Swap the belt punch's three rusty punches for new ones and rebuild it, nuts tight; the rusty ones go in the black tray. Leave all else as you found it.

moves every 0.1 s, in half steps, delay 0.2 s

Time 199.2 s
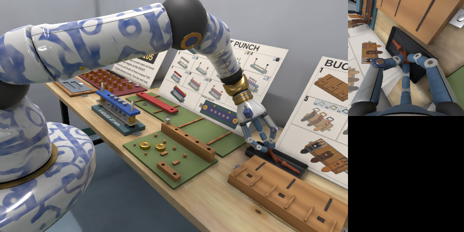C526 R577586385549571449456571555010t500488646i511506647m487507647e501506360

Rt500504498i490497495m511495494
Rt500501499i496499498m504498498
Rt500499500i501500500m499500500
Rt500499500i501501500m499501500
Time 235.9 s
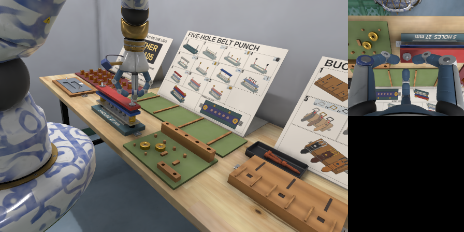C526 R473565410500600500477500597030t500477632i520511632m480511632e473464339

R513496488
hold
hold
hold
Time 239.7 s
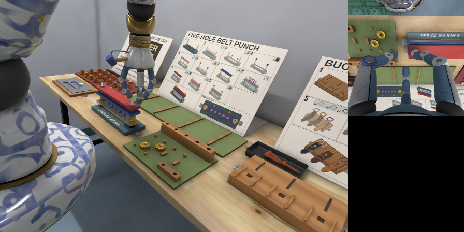C526 R477562406500600500477500597040t500471647i523514647m476514647e472463334

R552504444500414500500e545548427
R553508442500408500500e543554426
R548524449501404498500e544560437
R543544456501402498500
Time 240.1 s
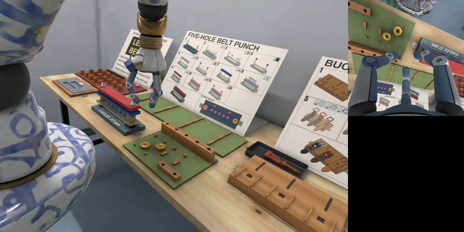C526 R486562396500600500438500578040t500472647i524514647m476514647e478469321

R530560468501404498500
R518570481499406497500
R507568492499428497500
R501556498500456500500e527544501
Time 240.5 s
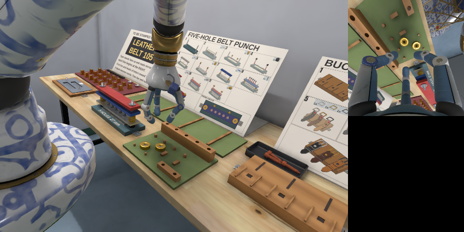C526 R495570386500600501401499515040t500472647i524514647m476514647e487484309

R498532499500480500500
R500510500501494498500
hold
hold
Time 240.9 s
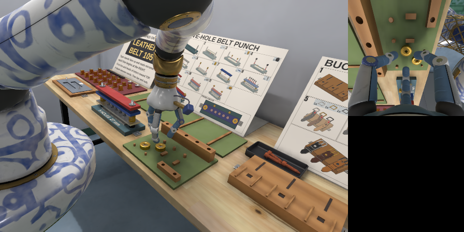C526 R496582385499600500403499477040t500472647i524514647m476514647e493493309

R504522495
R508544490
R505538493
R501524498
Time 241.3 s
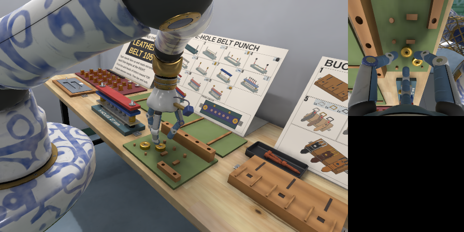C526 R497584385500600500403500477040t500472647i524514647m476514647e494494309

R500512500
hold
hold
Rt500506500i495497500m505497500
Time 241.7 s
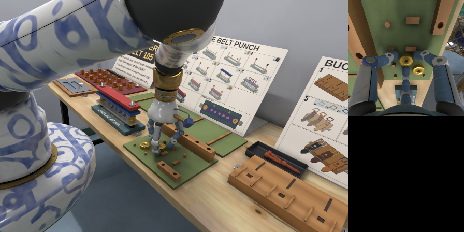C526 R497591384500600500403500477040t500472647i524514647m476514647e495496310

hold
Rt500506500m505497500
Rt500506500i495497500m505497500
Rt500506500i495497500m505497500
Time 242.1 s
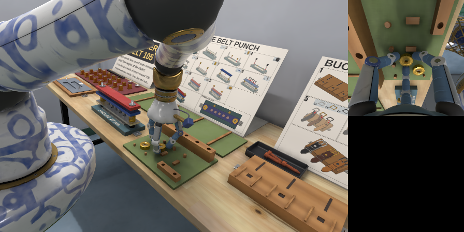C526 R497591384500600500403500477031t500477647i521512647m480512647e495496310

Rt500506500i495497500m501499500
Rt500507496i491495495m510494495
Rt500514492i482490489m519489488
Rt500519489i475485484m526485483
Ri477486485
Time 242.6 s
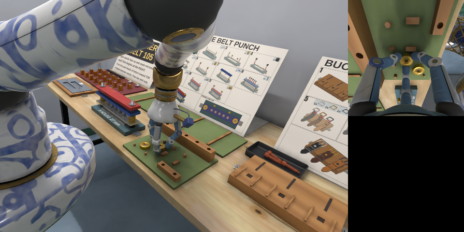C526 R497591384500600500403500477025t500481648i518511648m481511648e495496309

Rm524486485
hold
hold
R500486500
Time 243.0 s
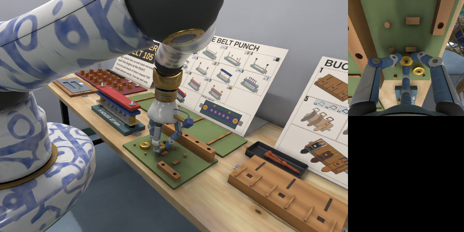C526 R497591384500600500403500477023t500481646i517510646m483510646e495496310

R500468500500498500500e492490493
R500444500500488500500e486484486
R499422502500474500500e481476487
R488400510500446500500e482476491
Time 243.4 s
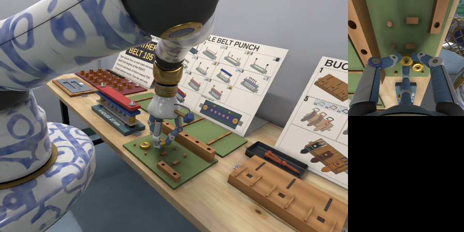C526 R497586384500600500403500475023t500481646i517510646m483510646e494495309

R472390524500420500500e490482505
R443414547499410502500e511494536
R418448568499408502500
R406478579499408502500
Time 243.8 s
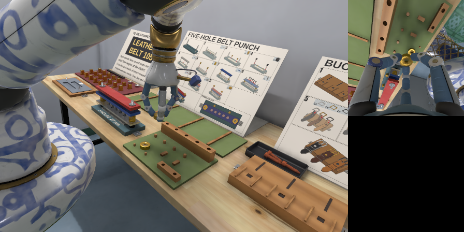C526 R493564388501600501424501435023t500481646i517510646m483510646e491490307

R406496579499414502500
R424504562500434500500
R446506542500454500500
R472506520501476503500i476488485
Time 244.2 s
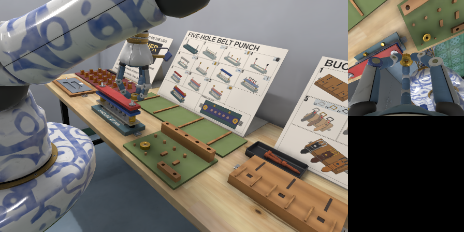C526 R473560405501600500480500402023t500481646i517510646m483510646e496490326

R491506507
hold
R500500500
hold
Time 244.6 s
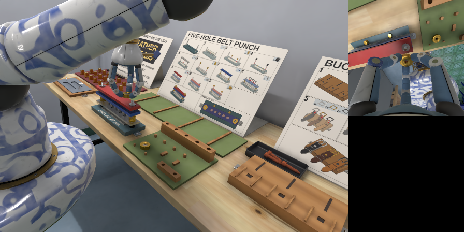C526 R468561409500600500496500400023t500481646i517510646m483510646e498492334

hold
R514512509
R526524518
R519522513
R506514502e506512502
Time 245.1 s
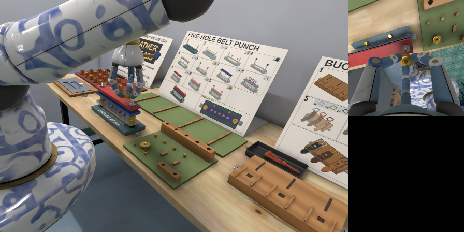C526 R469562410500600500495500400023t500481646i517510646m483509646e498492335

Ri477487486m524487485
hold
R500500500
hold
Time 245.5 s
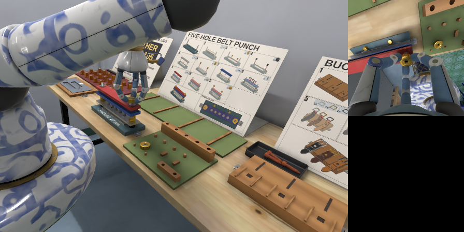C526 R472566411500600500495500400023t500481646i517510646m483510646e500495336

Rt500519490i476486485m525486484
R500504500t500520489i475485484m526486483
R500510500500508500500
R500508500500550500500
R501502498498594499500e482464498
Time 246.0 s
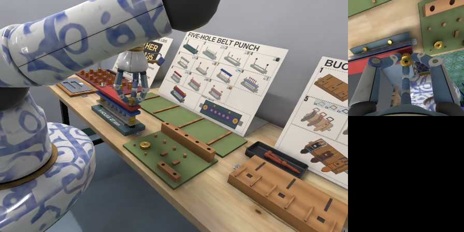C526 R472566411500600500495500400022t500482646i517510646m483510646e500495336

R501502498498614499500i474487484m525485484
R501502498500618500500
R501502498500618500500e468452501
R500502500498618499500
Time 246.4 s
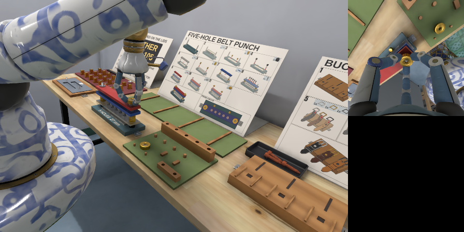C526 R472567411500600500432500427022t500482646i518509646m484510646e494485336

R500502500498618499500
R500502500500618500500e459454507
R500502500500618500500
R500502500500618500500
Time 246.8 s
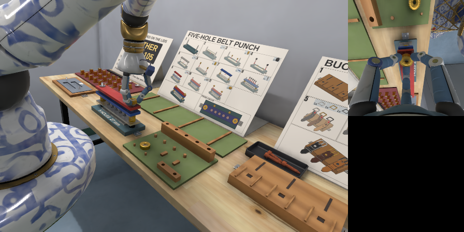C526 R472567411500600500400500497022t500482646i518509646m484510646e488477337

R500502500500618500500
R501502503500618500500i473487483m524484484e451462518
R501500503500618500500
R501500503500618500500
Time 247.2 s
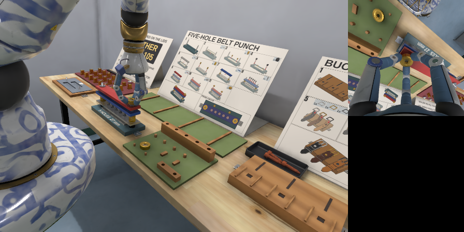C526 R472567411500600500435500576022t500482646i518509646m484510646e476466340

R501502503500618500500e452472521
R501500503500616500500
R503500503500618500500
R503500503500618500500
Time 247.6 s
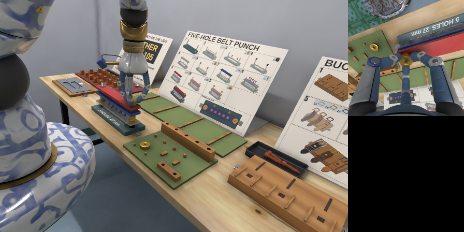C526 R472567411500600500519500598022t500481646i518509646m483509646e465459344

R504500501500618500500i474488484e467488516
R503500503501618498500
R503500503501618498500
R504500501500618500500
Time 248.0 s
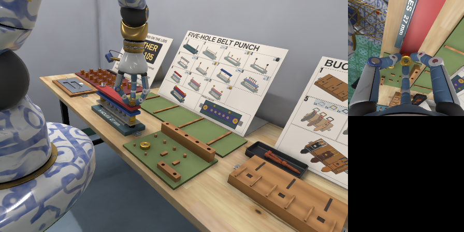C526 R471567411500600499593500536022t500481646i517509646m483509646e454455350

R504500501500618500500e482496508
R504500501501618498500
R504500501501618498500
R504500501500618500500t500516492i481491489m520489489
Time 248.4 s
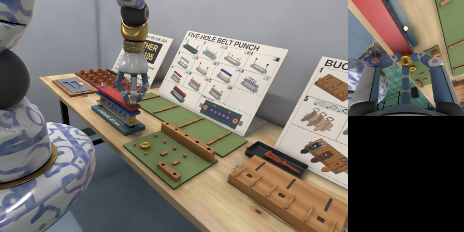C526 R471567411500600499591500459022t500481646i516509646m482508646e450454352

R504500501500618500500t500506498i493496497m507496497
R504500501500600500500t500499500i501500500m501500500
R502500501501518498500t500498500i502500500m500501500e503500499
R502500501501430498500t500498500i502500500m500500499
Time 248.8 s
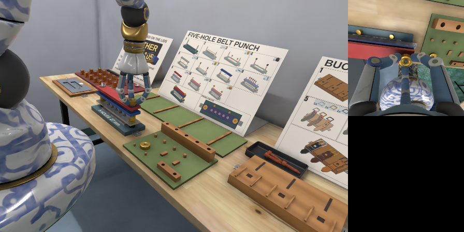C526 R472567411500600500525500403023t500481646i516510646m481509646e446453354

R502500501500392500500t500498500i502500500m500501499
R501500503500384500500t500496500i503501500m499502499
R500500500500382500500
R500500500500382500500t500498500e522504487
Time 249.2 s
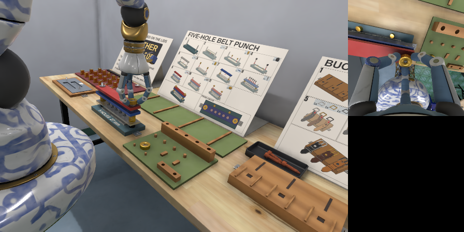C526 R472567411500600500552500415029t500478646i518511646m479510647e448453353

R500500500500384500500i502501500m499501500
R500500500502384501500m499501500
R498500499502384501500t500499500i502501500m500502500e529508485
R500500500500384500500
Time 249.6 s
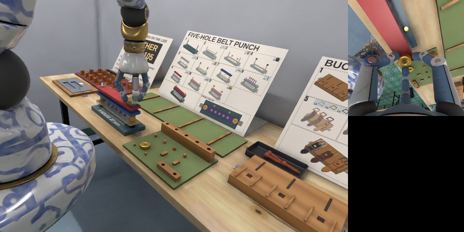C526 R472567411501600500599499488033t500475646i521512646m478511646e452454351

R500500500500384500500
R498500499500384500500e538516482
R499500497500384500500
R503500499500384500500
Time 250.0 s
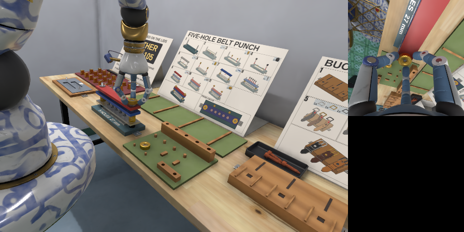C526 R472567411500600500571500570036t500474646i523513646m478513646e458456347

R500500500500384500500e552528480
R500500500500384500500
R500500500500384500500
R498500499500384500500e555542482
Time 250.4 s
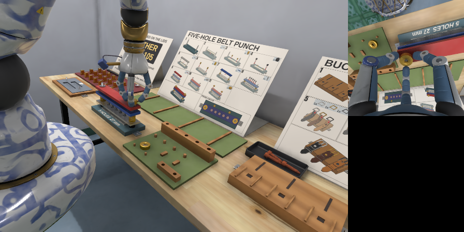C526 R472567411500600500489500599036t500474646i523513646m478513646e469461343

R498500499500384500500
R500502500500386500500
R500502500500384500500
R500500500500384500500e548552490
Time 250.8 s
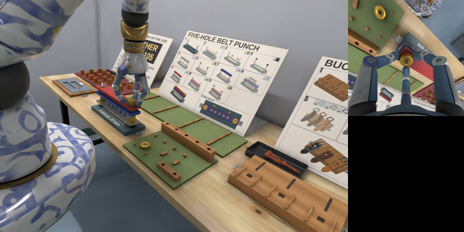C526 R472567411500600500416500553036t500474646i523513646m478513646e481470338

R500500500500384500500
R500500500500384500500t500502500i499500500m501499500
R498500499502384501500t500505500i497498500m503498500
R498500499502384501500e533552497
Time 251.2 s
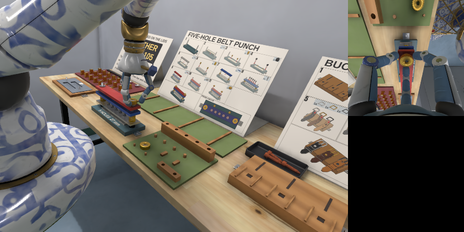C526 R472567411500600500406500467036t500474646i523513646m478513646e491481336

R500500500500384500500t500505500i497498500m503498500
R500500500500392500500t500505500i497498500m503498500
R500500500500434500500i497499500m499500500
R500500500501478498500t500499500i497498500
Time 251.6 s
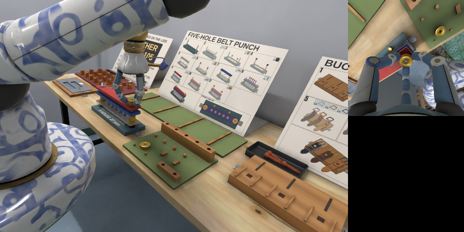C526 R472567411500600500467500406029t500479646i520511646m480511646e498492336

Ri496498500
Rt500505498i496498498m506497498
R498500499500510500500t500512495i489494494m513493494
R498500499499550502500i488494494m513493495e492486497
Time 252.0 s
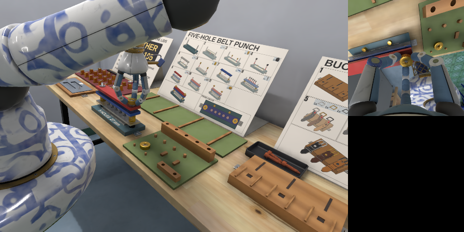C526 R472567411501600500496500400028t500479647i518510647m479511646e500495336

R500500500499594502500t500513494i486492492m514492493
R500500500500614500500t500515493i482491490m515490492e475456499
R500500500498618499500t500516493i480490489m518488490
R500500500498618499500t500518491i477489486m520487488e467452503
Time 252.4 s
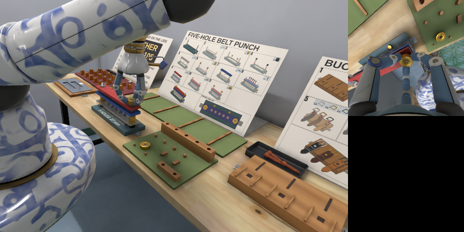C526 R472568411500600500460500409024t500481646i518509646m482511646e497491336

R498498499500616500500t500520490i475487485m522486486
R500498500500616500500t500521489i474486483m523485485
R499500502498616499500i474487484e460450511
R499500502498616499500
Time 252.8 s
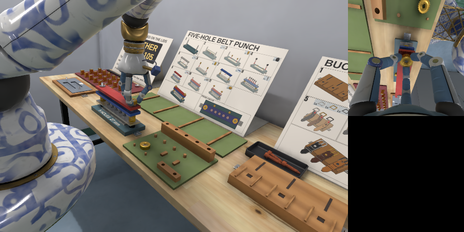C526 R472568411500600500403500475023t500482646i517509646m483511645e490480336

R499500502500618500500
R499498502500616500500e450458514
R501498503500616500500
R501500503500616500500
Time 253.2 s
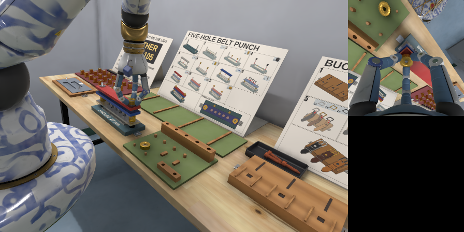C526 R472568411500600500420500561023t500482646i517509646m483511645e479469339

R501500503500616500500e450468520
R503498503500616500500
R503498503500616500500e455478520
R503500503500616500500
